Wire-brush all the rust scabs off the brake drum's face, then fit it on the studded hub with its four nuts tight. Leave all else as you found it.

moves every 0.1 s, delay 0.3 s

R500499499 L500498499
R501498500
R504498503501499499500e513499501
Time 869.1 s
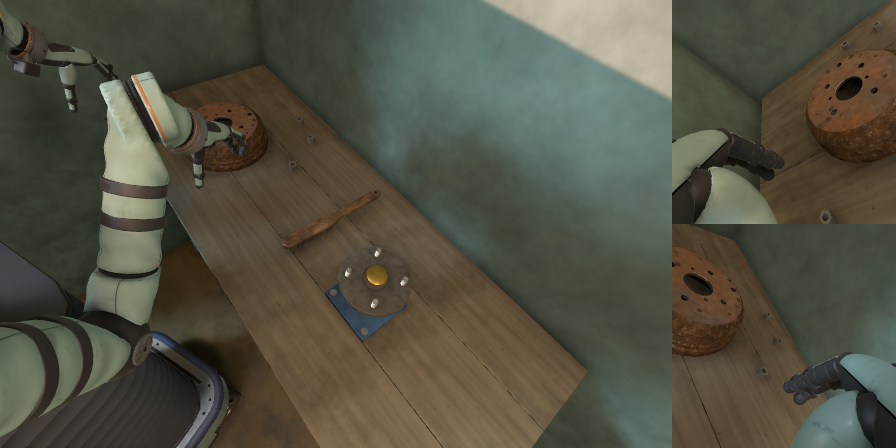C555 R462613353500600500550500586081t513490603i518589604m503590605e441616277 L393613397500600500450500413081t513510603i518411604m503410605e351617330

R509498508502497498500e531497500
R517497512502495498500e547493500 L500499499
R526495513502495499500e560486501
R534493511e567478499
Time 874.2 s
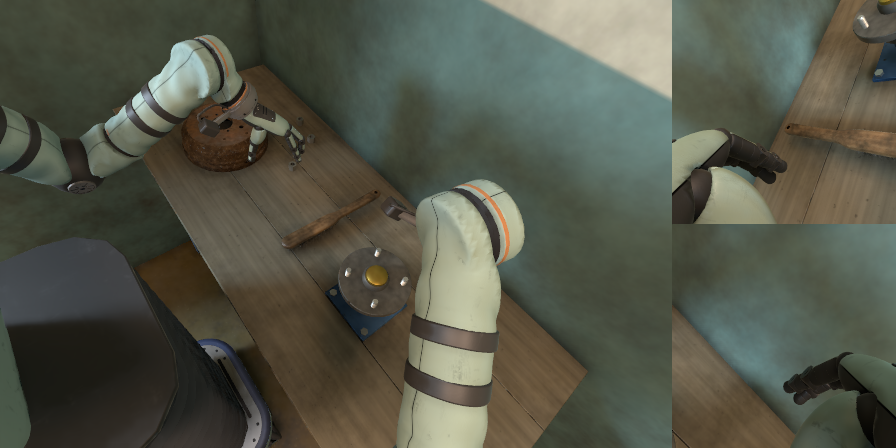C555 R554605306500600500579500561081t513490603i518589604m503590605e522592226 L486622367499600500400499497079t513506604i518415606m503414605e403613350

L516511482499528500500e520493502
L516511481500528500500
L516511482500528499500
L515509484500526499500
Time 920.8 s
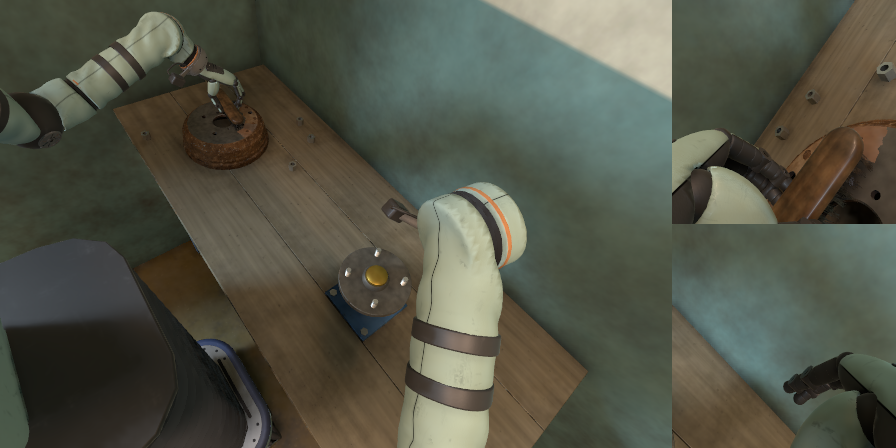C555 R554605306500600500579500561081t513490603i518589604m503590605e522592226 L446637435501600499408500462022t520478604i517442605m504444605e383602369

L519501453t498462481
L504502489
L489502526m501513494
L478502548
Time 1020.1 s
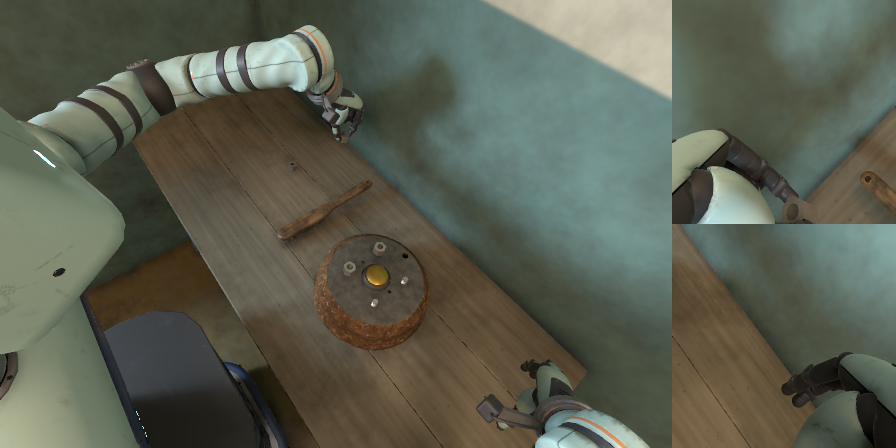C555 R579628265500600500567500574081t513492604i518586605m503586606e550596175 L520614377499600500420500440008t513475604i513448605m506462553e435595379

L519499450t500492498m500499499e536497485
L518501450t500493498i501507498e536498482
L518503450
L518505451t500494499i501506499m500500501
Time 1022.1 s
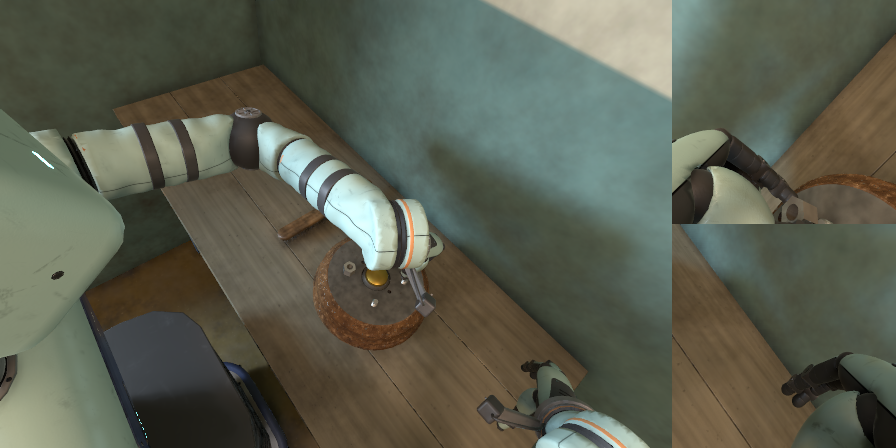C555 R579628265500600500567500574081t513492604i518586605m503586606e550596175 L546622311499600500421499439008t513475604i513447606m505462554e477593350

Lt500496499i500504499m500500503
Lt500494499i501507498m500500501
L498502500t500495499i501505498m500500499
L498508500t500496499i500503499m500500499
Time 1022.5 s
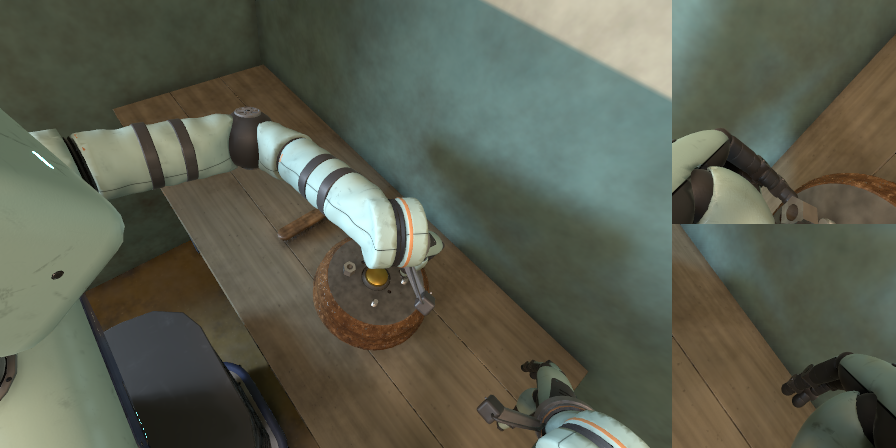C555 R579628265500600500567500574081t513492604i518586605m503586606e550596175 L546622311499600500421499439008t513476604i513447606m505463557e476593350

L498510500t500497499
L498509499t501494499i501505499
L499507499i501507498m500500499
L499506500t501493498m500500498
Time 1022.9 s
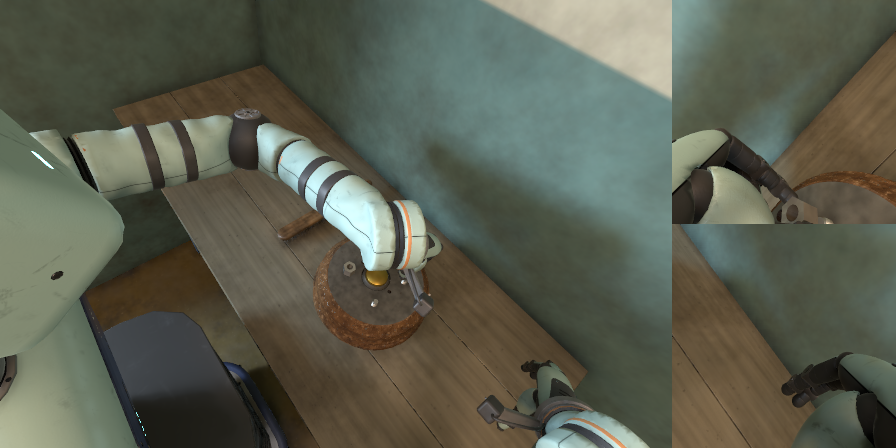C555 R579628265500600500567500574081t513492604i518586605m503586606e550596175 L545625311499600500421499439008t512476604i513447605m505463557e476595350

L498504501t501494498i501506498
L498501500t500495499i500504499
Li501505499
Lt500491498i501508498
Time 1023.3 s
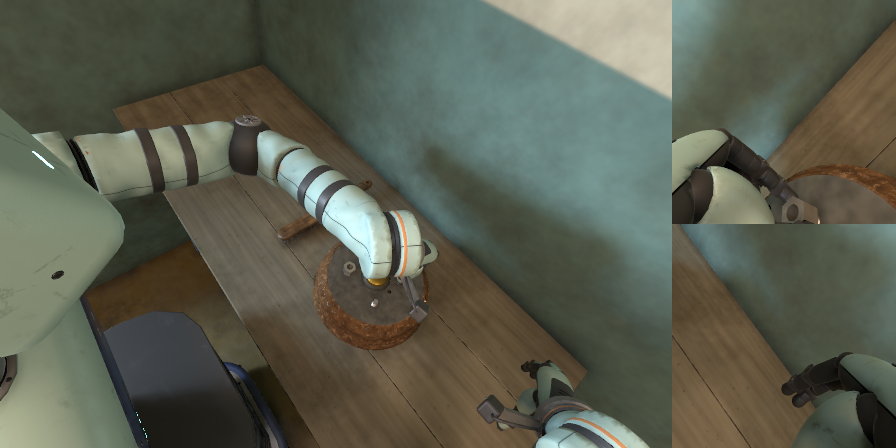C555 R579628265500600500567500574081t513492604i518586605m503586606e550596175 L545629311499600500421499439007t513475604i513448605m505463556e476597350

Lm500499499
Lt500496499i500504499m500500499
Lt500501500i500499500m500500501
Lm500501501
Lt500502500i500498500
Lt500502500i500498500
Lt500503500i500497500
Lt500505500i500494500m500500502
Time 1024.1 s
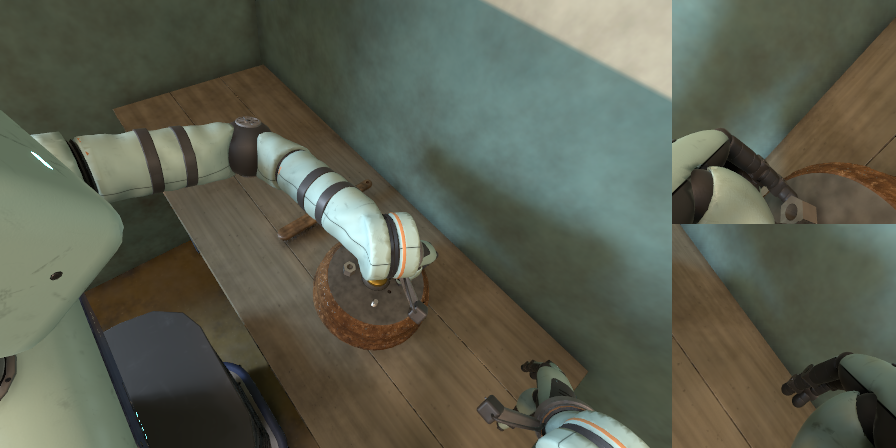C555 R579628265500600500567500574081t513492604i518586605m503586606e550596175 L545629311499600500421499439010t512477604i513446605m505464556e476597350

Lm500499503
Lm500500505
Lm500500504
Lm500500503
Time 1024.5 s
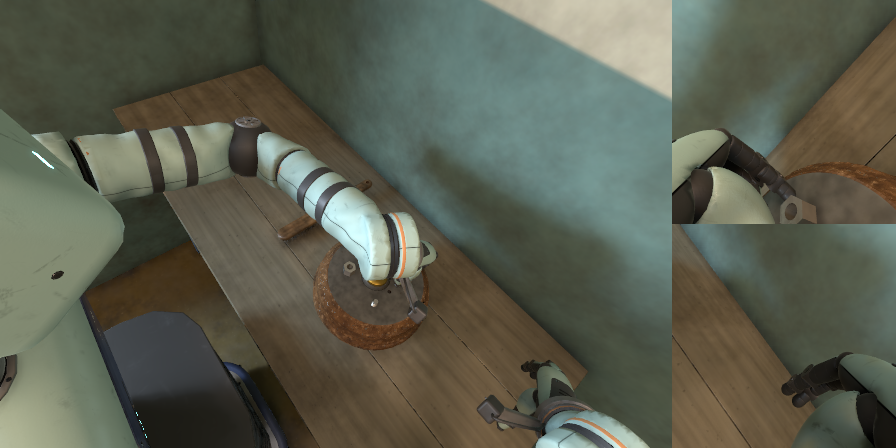C555 R579628265500600500567500574081t513492604i518586605m503586606e550596175 L545629311499600500421499439017t512481604i513441605m505463557e476597350

Lm500500502
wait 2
L498489500t501506500i500495500
L497481502t501511500i500489500
L493480509500502500500t500511500i500489500
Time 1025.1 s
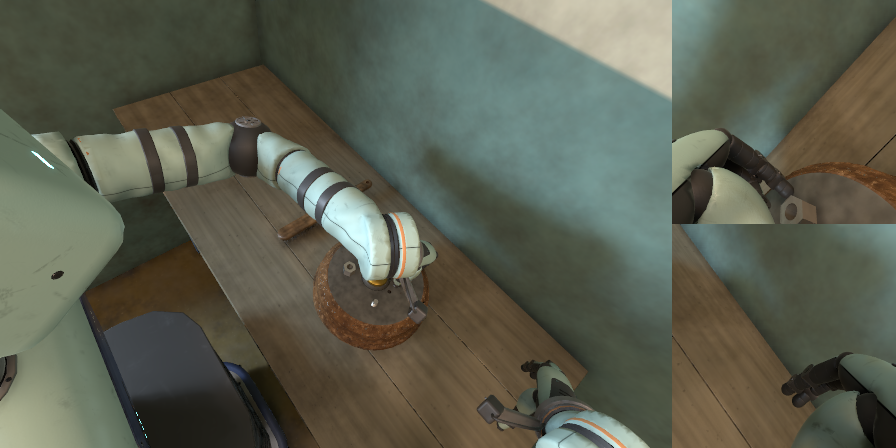C555 R579628265500600500567500574081t513492604i518586605m503586606e550596175 L545629311499600500421499439018t512482604i513439605m506464562e476597350

L487483518500503500500
L479490530500504500500
L474495540500506500500
L471498544500507500500e461514531
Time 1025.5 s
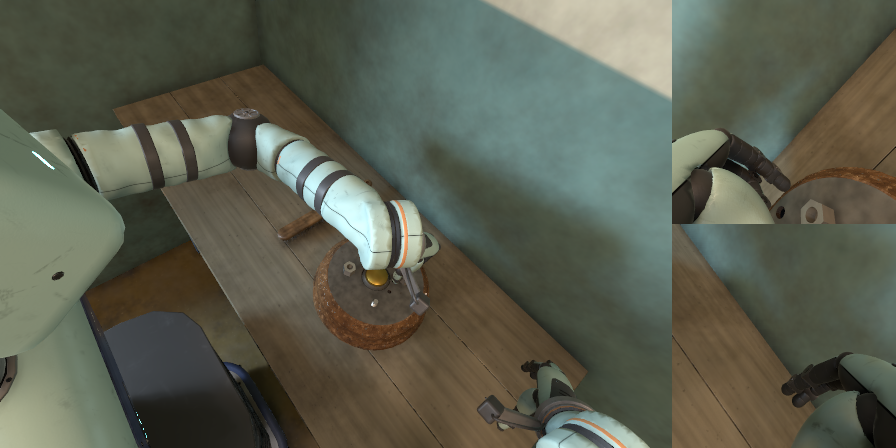C555 R579628265500600500567500574081t513492604i518586605m503586606e550596175 L543622315499600500419499441034t513493604i513428605m506464562e473593354

L470499544500507500500
L471499543500507500500
L471498543500507500500
L471498544501507500500
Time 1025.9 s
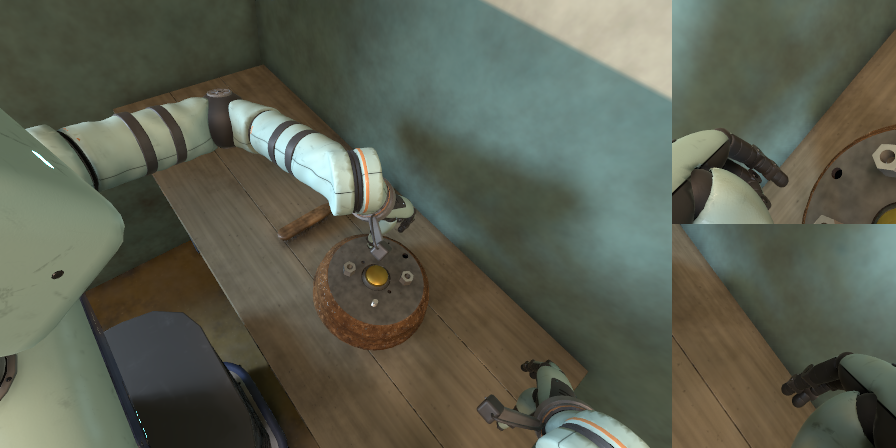C555 R579628265500600500567500574081t513492604i518586605m503586606e550596175 L533621331499600500414499448036t512494604i513427605m506464562e457598368

L471499544500507500500e455508514
L471499544500507501500e456507511
L471500544500506501500e457504508
L471502543500507500500e458503505
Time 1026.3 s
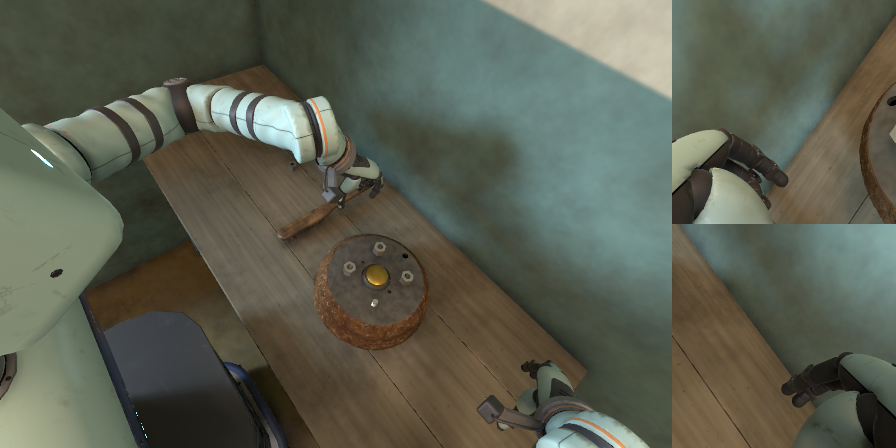C555 R579628265500600500567500574081t513492604i518586605m503586606e550596175 L521621350500600500409500458036t512494604i513427605m506464562e436601377

L471505543501507500500e460504502
L472511541501507500500e464507499
L473516540500507500500e468509496
L474521539500507500500
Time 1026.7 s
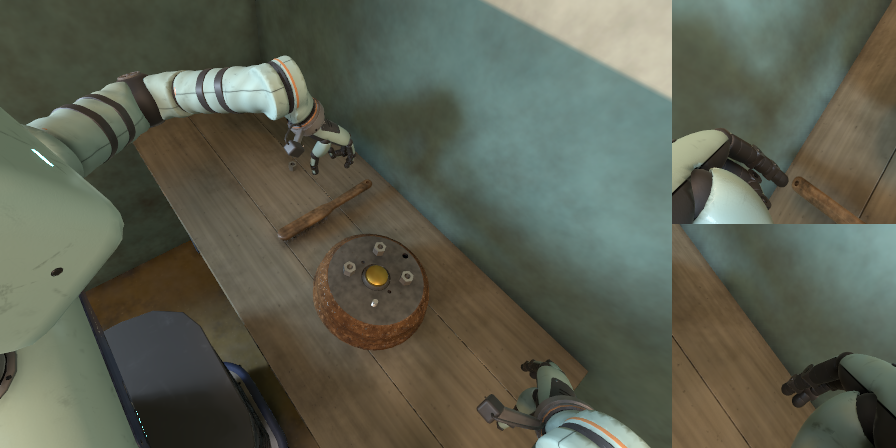C555 R579628265500600500567500574081t513492604i518586605m503586606e550596175 L509622370500600500405499468036t512494604i513427605m506464562e417602380

L475524537501507500500
L477524534501507500500
L479522530501506500500
L484516521501504501500
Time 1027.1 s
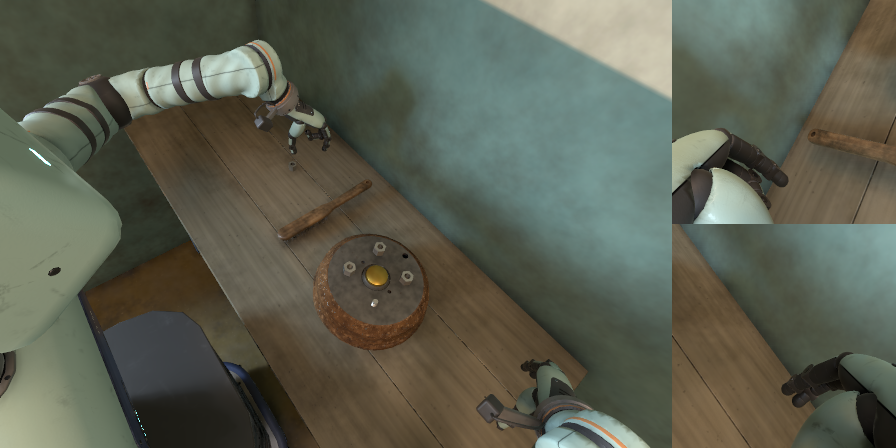C555 R579628265500600500567500574081t513492604i518586605m503586606e550596175 L498630388500600499402500478036t512494604i513427605m506464562e403606378

L490510513501502501500
L496503506500501500500
L498500501
hold
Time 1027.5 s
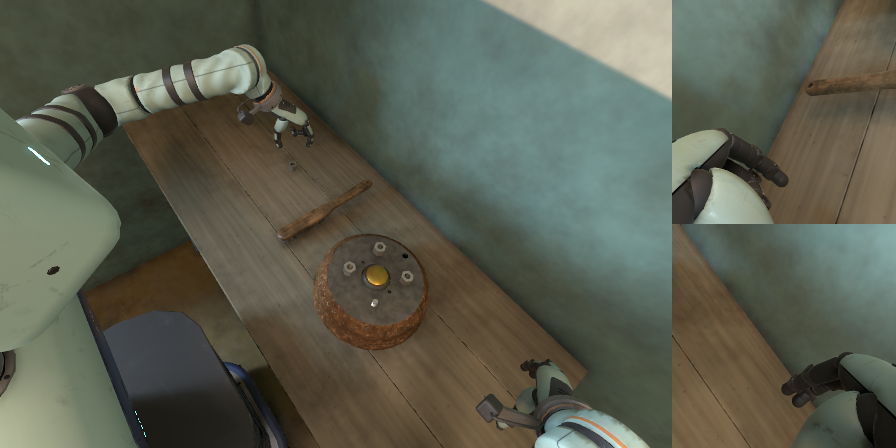C555 R579628265500600500567500574081t513492604i518586605m503586606e550596175 L490639400500600500401500486036t512494604i513427605m506464562e399609377

hold
hold
hold
L500498499
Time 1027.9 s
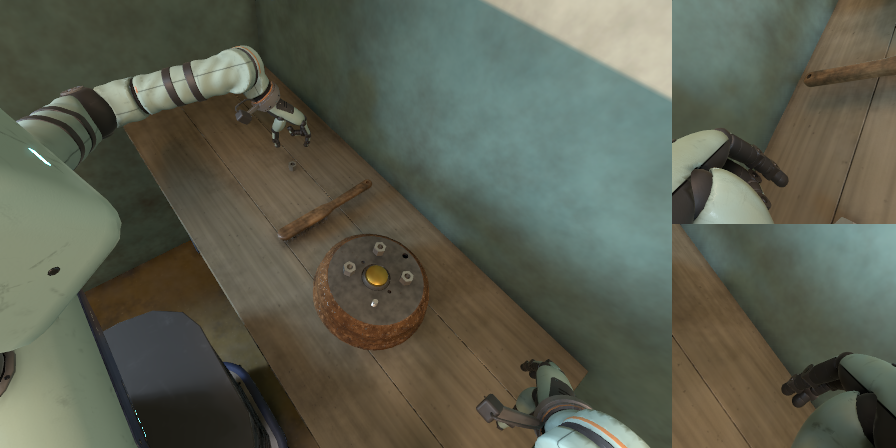C555 R579628265500600500567500574081t513492604i518586605m503586606e550596175 L490640401500600500401500486036t512494604i513427605m506464562e398609377

L501498499
hold
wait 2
L499506499t500494500i500505500
L498514499500501500500t500488500i500511500
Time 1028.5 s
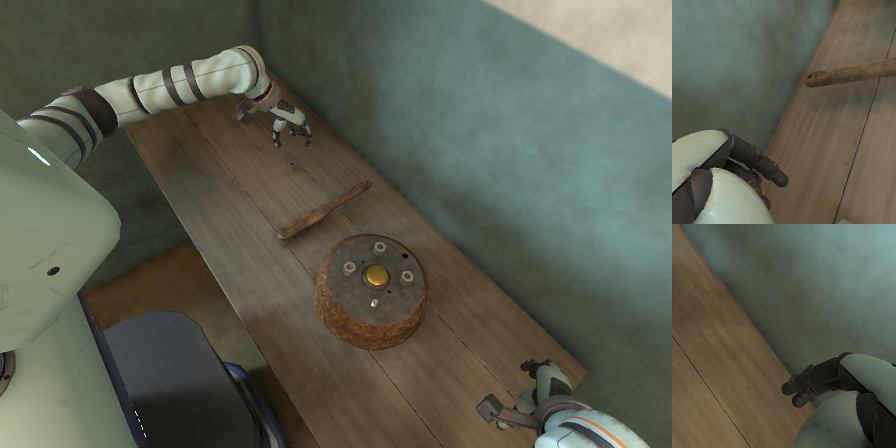C555 R579628265500600500567500574081t513492604i518586605m503586606e550596175 L490640401500600500401500486036t512494604i513427605m506464562e399609377

L498520498t500488500i500512500
L499523498t500489500i500512500
L499523499t500491500i500506500e503517493
L499520499t500495500i500506500
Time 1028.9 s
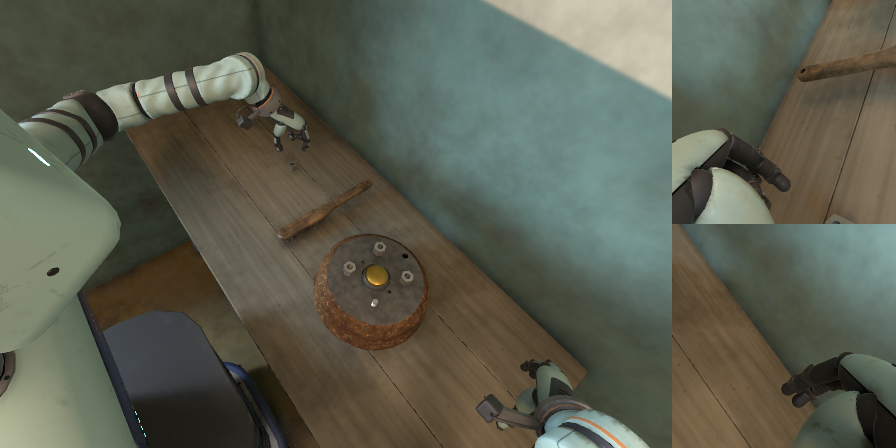C555 R579628265500600500567500574081t513492604i518586605m503586606e550596175 L490647401500600500401499487020t512483605i513438606m506464562e399612375

L499516499t500496500i500505500
L499512499t500497499i500505499
L499506499t501486496i502515495m500500498
Lt500499499i500503499m499500500
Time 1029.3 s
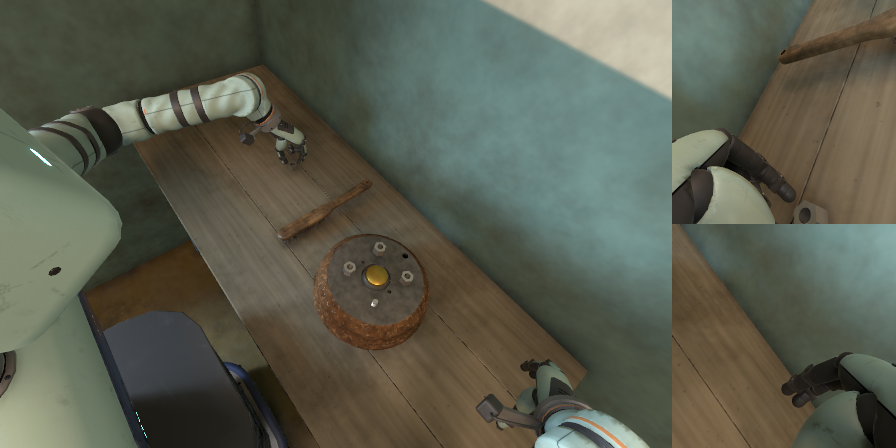C555 R579628265500600500567500574081t513492604i518586605m503586606e550596175 L490655400500600500401499487010t513477605i513445606m506464562e399618373

Lt501493498i501507498m500500499
Lt501487496i502513496m500500498
Lt502481494i503518493m500500497
hold
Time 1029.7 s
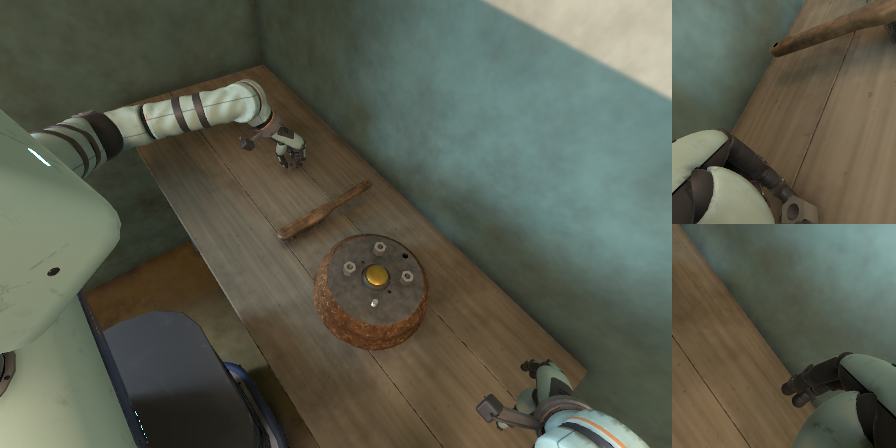C555 R579628265500600500567500574081t513492604i518586605m503586606e550596175 L490657400500600500401500487007t513475604i513448605m505464561e399618372

Lt502483494i503516494m500500497
Lt502485495i503515495
L500497500t501487496i502512496m500500497
L500488500t501489497i501512496
L500479498t501491498i501510497m500500498
L502471493500499500500t501492498i501508497m500500498
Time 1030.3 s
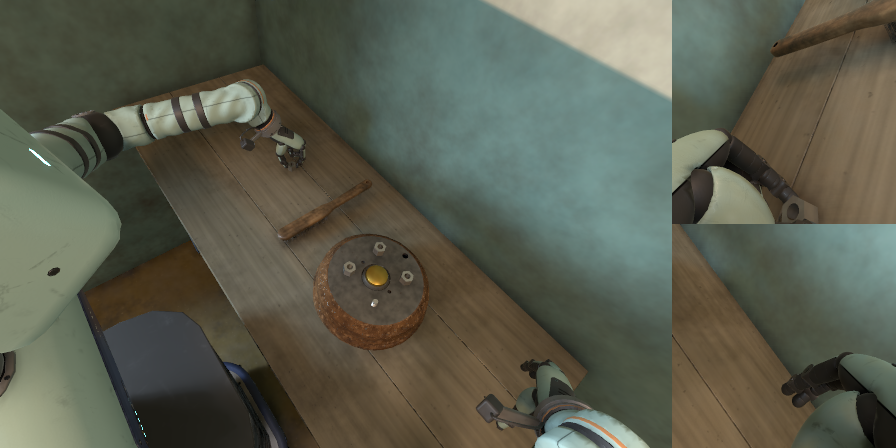C555 R579628265500600500567500574081t513492604i518586605m503586606e550596175 L490657400500600500401500487006t513474604i514448605m505463556e399618372

L505466487500498500500t501493498i501507498
L508463478500496500500t501494499i501505499m500499498
L512460470500494500500m500499499
L514459468500494500500t501493498i501507498
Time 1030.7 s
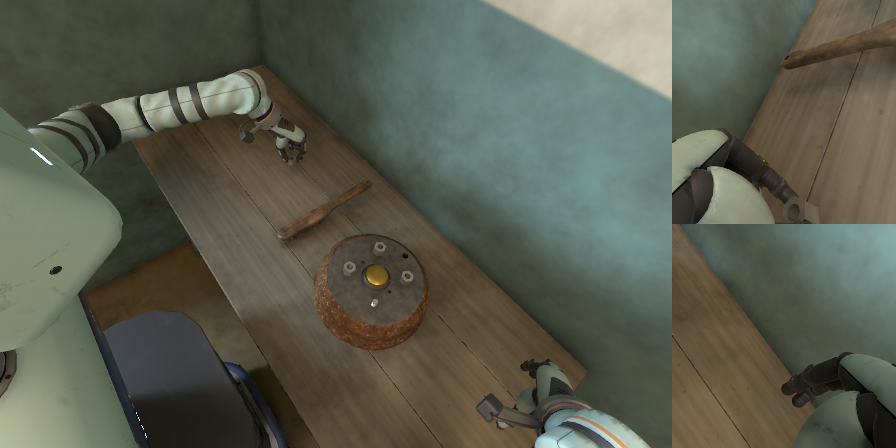C555 R579628265500600500567500574081t513492604i518586605m503586606e550596175 L491647399499600500401499486007t513475604i513448605m505463554e399613375

L514460467500494500500t500495498i500506498e517484508
L514462465500494500500t500497499i500504499m500500501e521485508
L515464464499493500500m500500502
L517470460499493500500t501493498i501507498
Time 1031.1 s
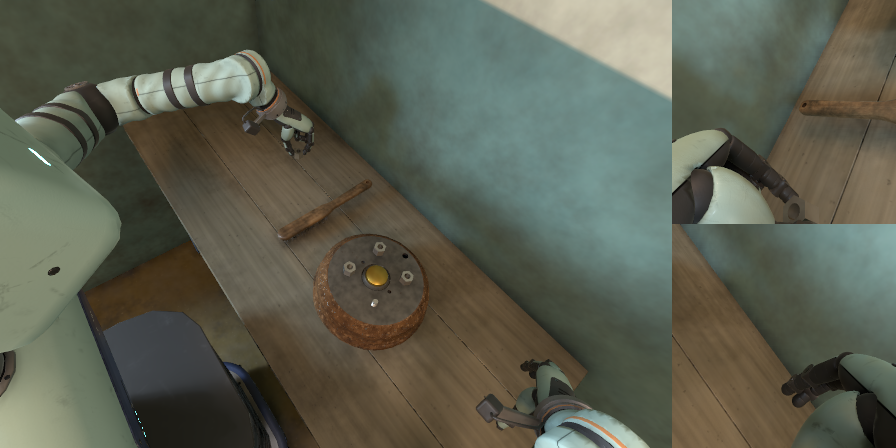C555 R579628265500600500567500574081t513492604i518586605m503586606e550596175 L496631386499600500402499478008t513475604i513448605m505462553e403604379

L518476456499493500500t501491498i501509497m500500501
L519485454499493500500m500500499
L520492453500494499500t501490498i502509497e543495498
L520496451500494499500e546497494
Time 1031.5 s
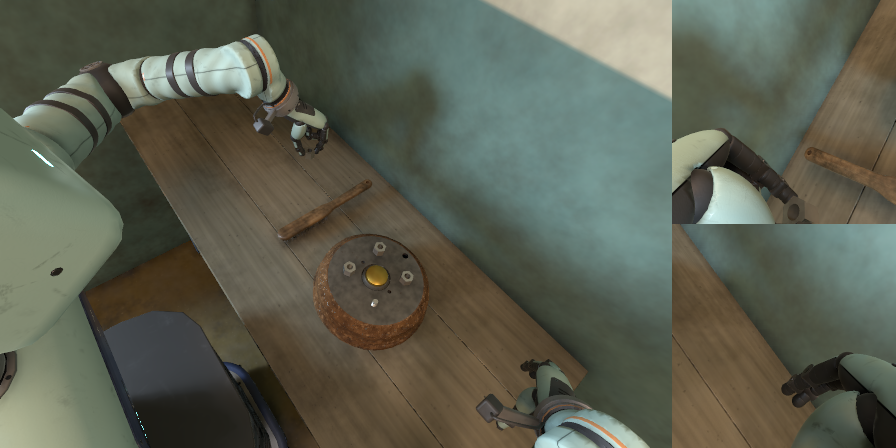C555 R579628265500600500567500574081t513492604i518586605m503586606e550596175 L504616367499600500406499466008t513475604i513448605m505463555e416596382

L520498451499493500500m500500499e548493491
L520499451499493500500t501492498i501508498e549490488
L520500451499494500500t500493498i500507498e549490484
L520502452499494499500t500494498i500506498e548490480
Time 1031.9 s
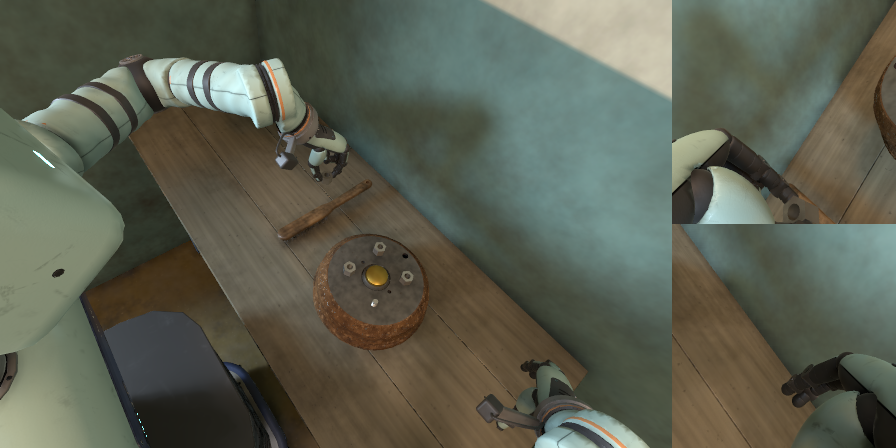C555 R579627265500600500567500574081t513492604i518586605m503586606e550596175 L513614346499600500410499457007t513475604i514448605m505463553e436592379

L519504453499493499500t500496499i500505499m500500501e547490476
L519507452499494500500t501497499i501504499m500500502e546492471
L519508453500494500500t501495499i501505499e543493468
L517509457500494499500e537495467
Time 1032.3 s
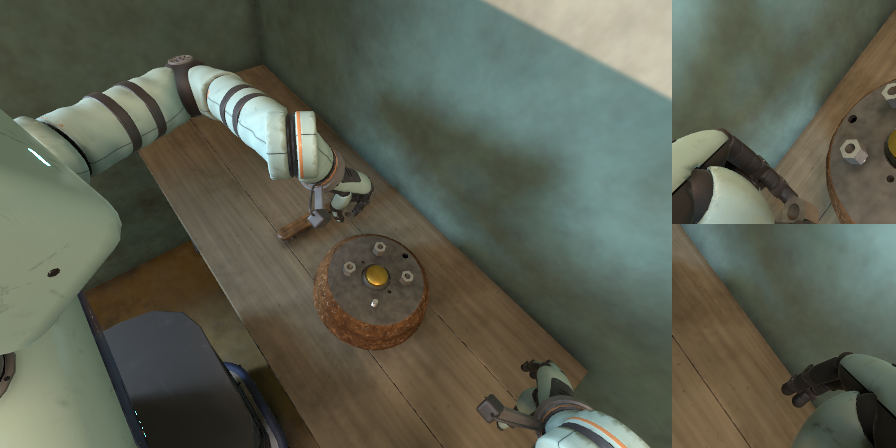C555 R579628265500600500567500574081t513492604i518586605m503586606e550596175 L522616324499600500414499448008t513475604i513448605m506463553e457587370

L515508461499495499500m500500501e530497469
L510505472499496499500t500496499e521499476
L506503482m500500501
L502501491499499500500t500497500i500504499m500500501
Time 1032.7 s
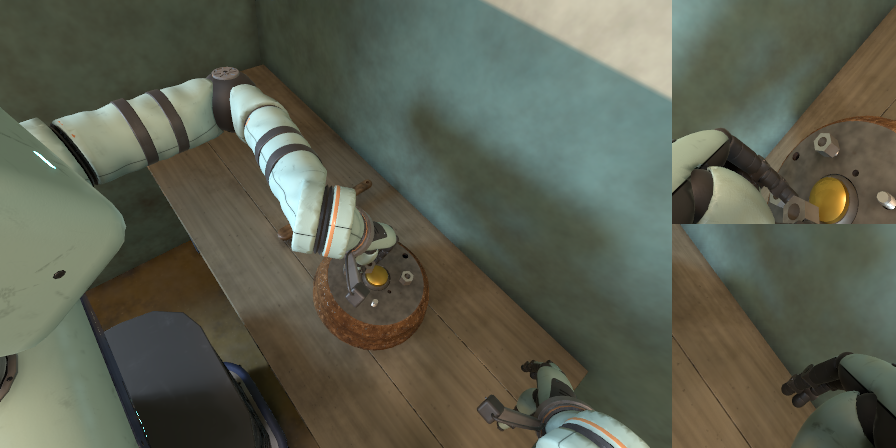C555 R579628265500600500567500574081t513492604i518586605m503586606e550596175 L529620307499600500419499442008t513475604i513448605m506463555e474583355

Lm500500502
Li500503499
Lt500498499i500502499
Lm500500502
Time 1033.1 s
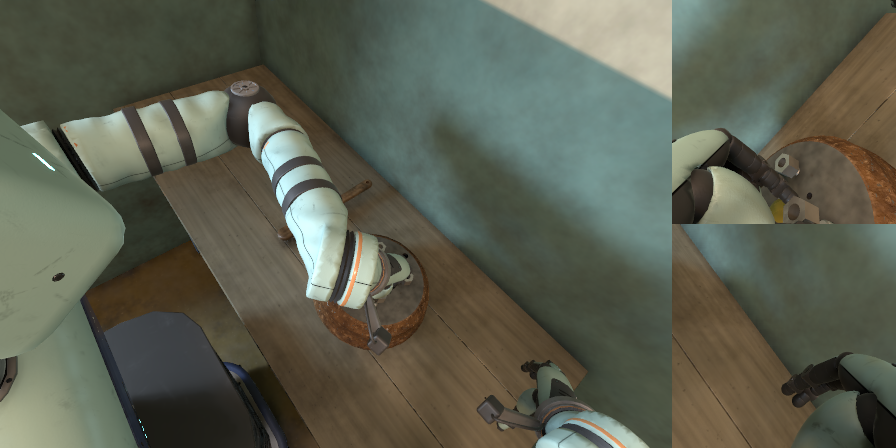C555 R579628265500600500567500574081t513492604i518586605m503586606e550596175 L532622300499600500421499439008t513476605i513448605m506463556e477583351

Li500502500
L498499501t500496499i500503499
Lt500492498i501508498
Lt501490498i502510497m500500498
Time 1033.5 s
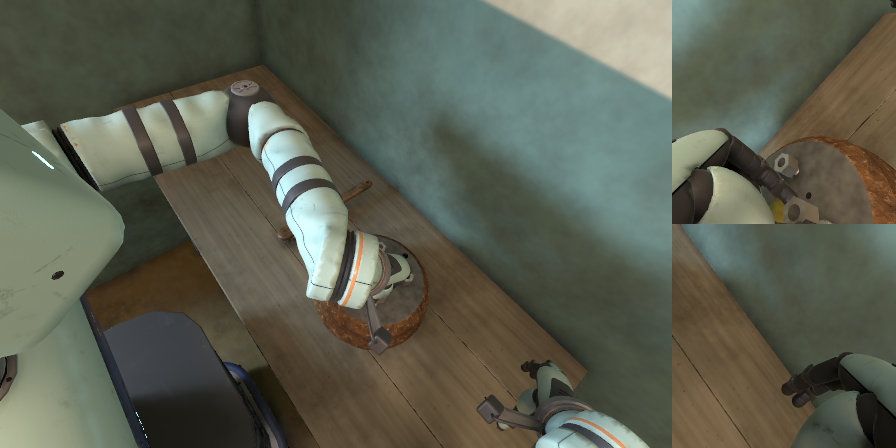C555 R579628265500600500567500574081t513492604i518586605m503586606e550596175 L532622300499600499421499439009t513476604i513447605m506463558e477583351

L498498500
Lm500500497
Lt501493498i501508498
L498502500t500495499i500505499m500500498
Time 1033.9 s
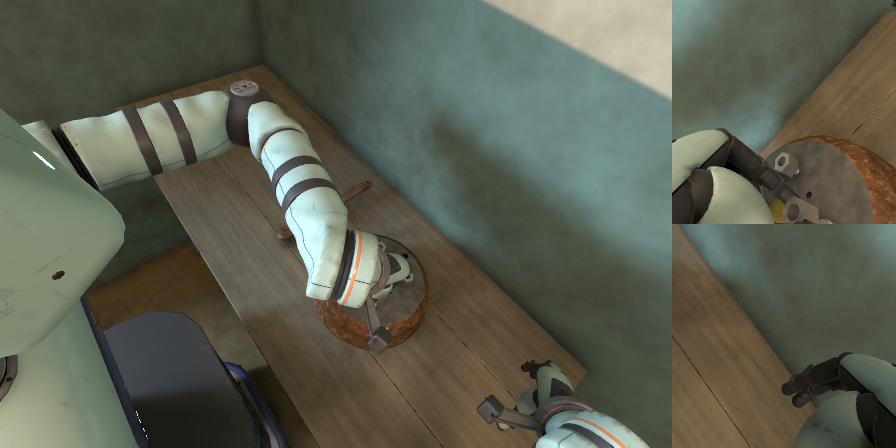C555 R579628265500600500567500574081t513492604i518586605m503586606e550596175 L531622300499600499421499439007t513475604i513448605m506463557e477583351

L498508501t500497499i500504499
L498510501t500498499i500503499m500500501
L499508500m500500502
L499507500t500498500i500502500m500500503
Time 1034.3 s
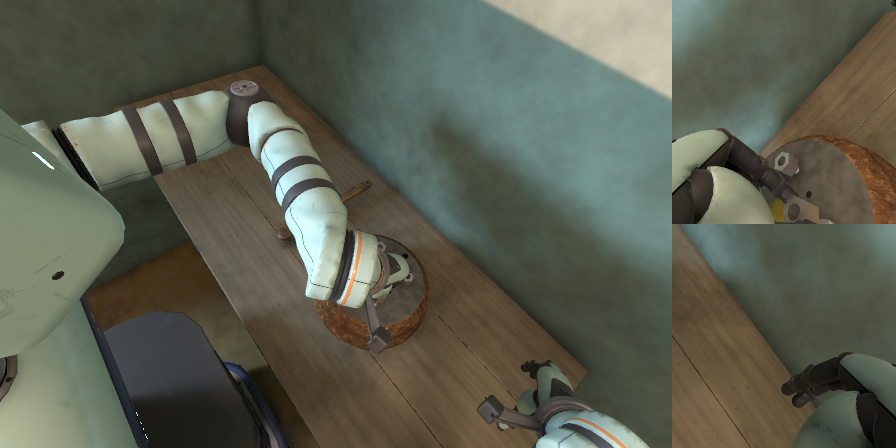C555 R579628265500600500567500574081t513492604i518586605m503586606e550596175 L531623300499600499421499439008t513475604i513448606m506463555e477584352

L498506500t501495499i501504499
L498505500t501492498i501507498m499500500
Lt501495499i501506498m500500499
Lt500496499i500504499
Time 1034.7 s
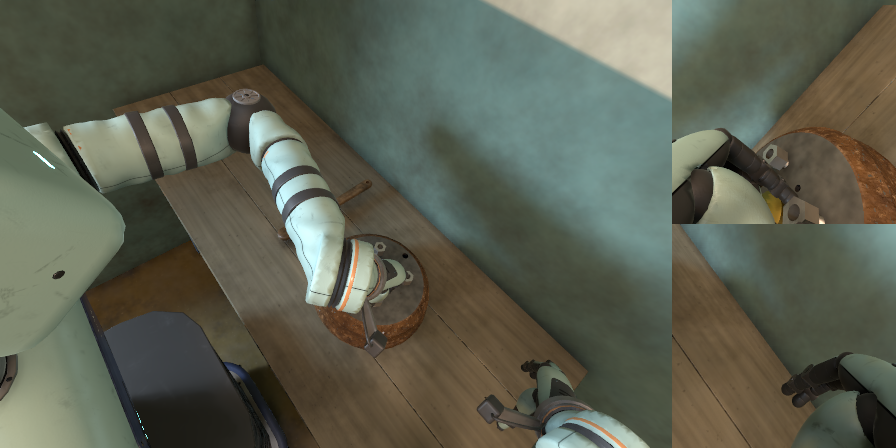C555 R579628265500600500567500574081t513492604i518586605m503586606e550596175 L531628300499600499421499439009t513476604i513447606m506463557e476587351

hold
Lt500495499
Lt500497499i500502499
Lt501500500i501500500
Lt500501500i500499500
Lt500502500i500498500
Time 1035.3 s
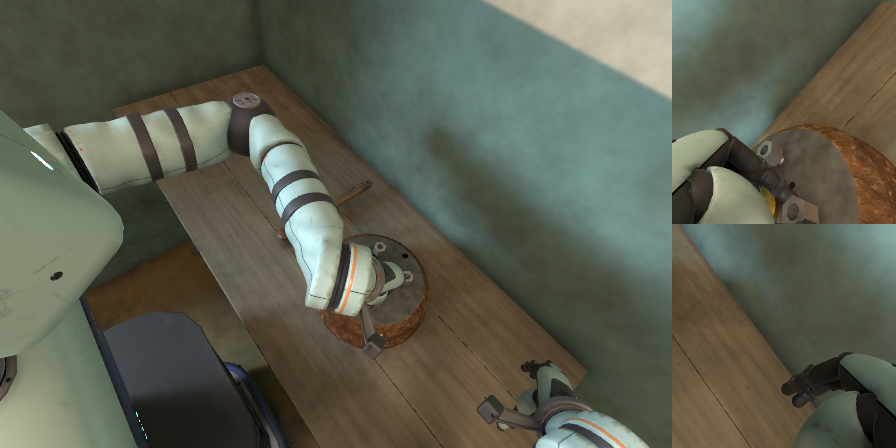C555 R579628265500600500567500574081t513492604i518586605m503586606e550596175 L531629300499600499421499439010t513477604i513446605m506463557e476588351

Lt500502500i500498500
Lt500503500i500497500
Lt500504500i500494500m500500502
Lm500500504
Lm499500504
Lm499500503
Lm500500502
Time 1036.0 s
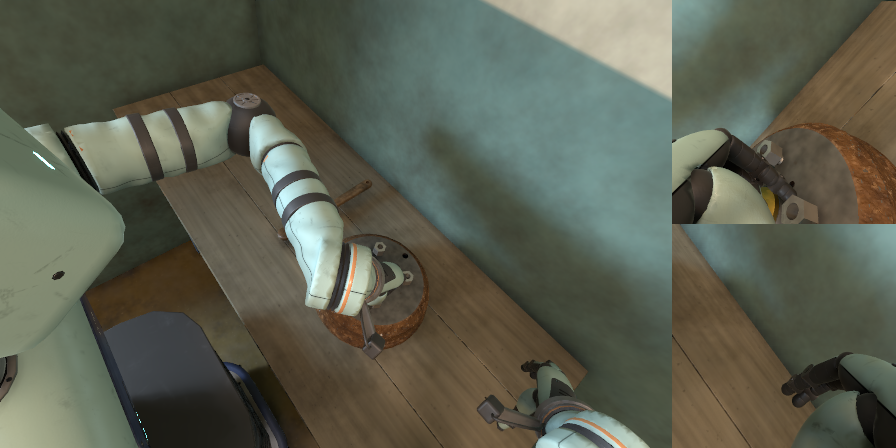C555 R579628265500600500567500574081t513492604i518586605m503586606e550596175 L531629300499600499421499439016t513481604i513441605m506463558e476588351

hold
Lm500500501
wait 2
Ri499501500m500499500
Rt500499500i498501500m500486498
Ri497502499m500464487
Rt500498499i496502499m501455467
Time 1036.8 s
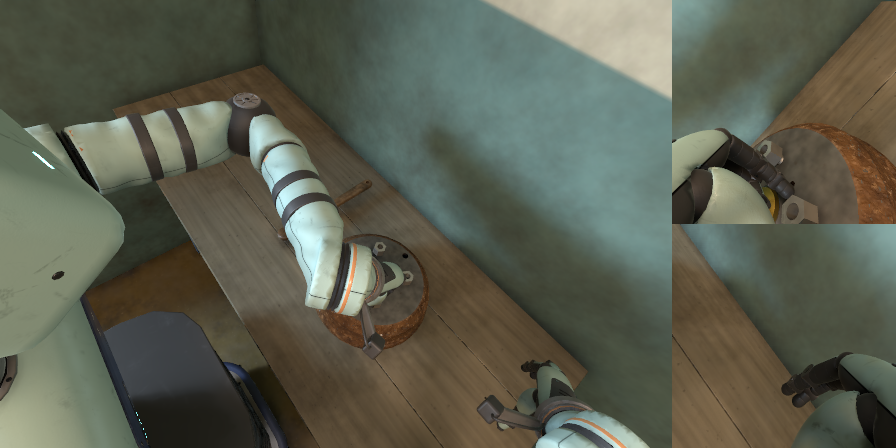C555 R579628265500600500567500574081t513492604i518587605m503585605e550596175 L531629300499600499421499439018t513482604i513440605m505463562e476588351

Rm502468462
Ri498502499m501486472
Rt500499500
Rm500499495
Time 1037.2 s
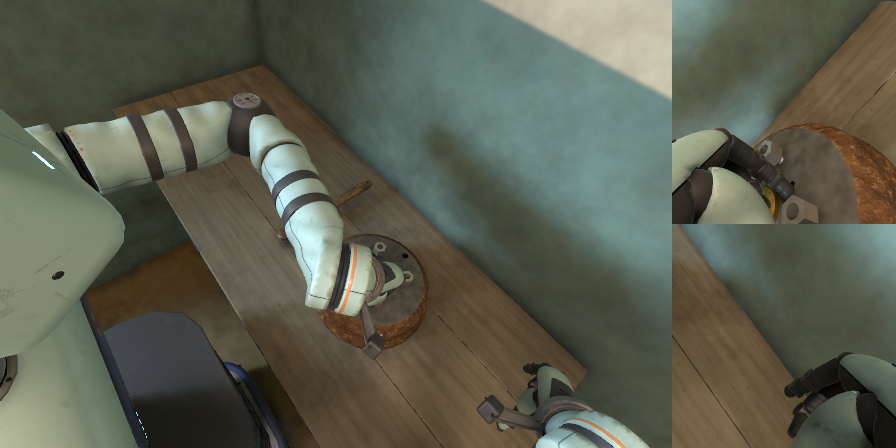C555 R579628265500600500567500574060t513490603i514589604m505538570e550596175 L531629300499600499421499439018t513482604i513440605m505463562e476588351

hold
hold
hold
R493497503500498500500 L498493500t500506500i500494500
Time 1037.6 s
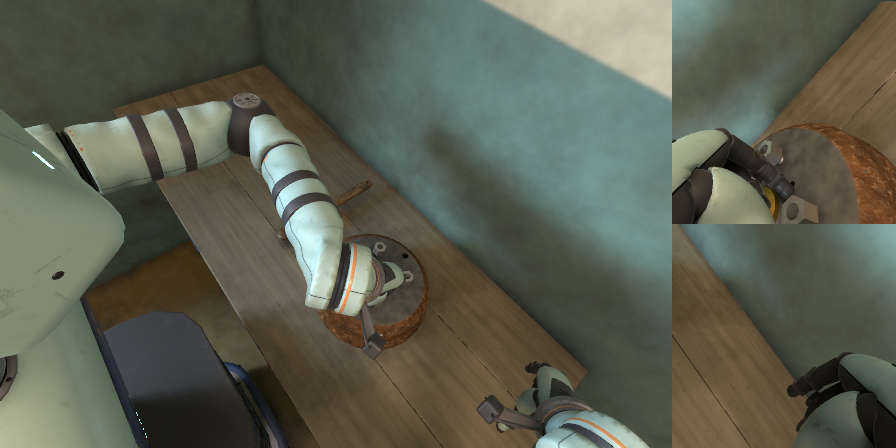C555 R579628265500600500567500574060t513490603i513589604m505536562e550596175 L531629300499600499421499439018t513482604i513440605m505463562e476588351

R487497506500495500500 L498488500t500512500i500488500
R480496509499493500500 L499484500t500516500i500484500
R475496511499491500500 L498483502t500518500i500483500e500494501
R470496514499489500500 L496486508500504500500t500518499i500483498
R467495516499487501500 L494491515500508500500t500513499i500488498
